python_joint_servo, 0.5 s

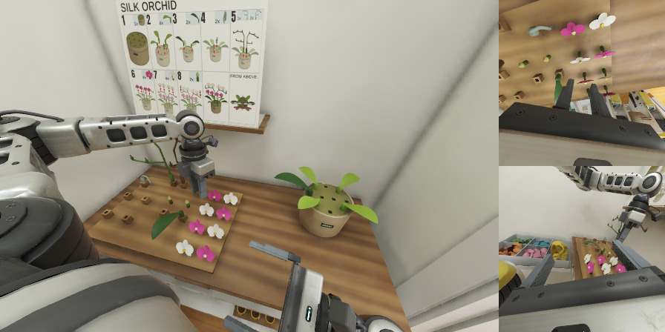R joints 31 31 -77 121 116 -24 79, 202 125 180, -24 97 2, 89 21 42, 110. L joints 81 87 -85 117 92 -91 25, 320 387 155, -11 -2 -99, -8 -100 3, 30. Torso joints 481. Base. Head 35 36. Camera 111 51 519, 66 47 -59, 58 -82 0
right.servo_j([0.548, 0.543, -1.341, 2.110, 2.019, -0.414, 1.378])
right.gripper.move(0.110)
left.servo_j([1.408, 1.524, -1.483, 2.048, 1.603, -1.590, 0.441])
left.gripper.move(0.030)
torso.move(0.481)
base.move(0.000, 0.000, 0.000)
head.move(0.617, 0.634)

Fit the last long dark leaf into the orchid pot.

left.servo_j([1.282, 1.656, -1.567, 1.945, 1.549, -1.423, 0.475])
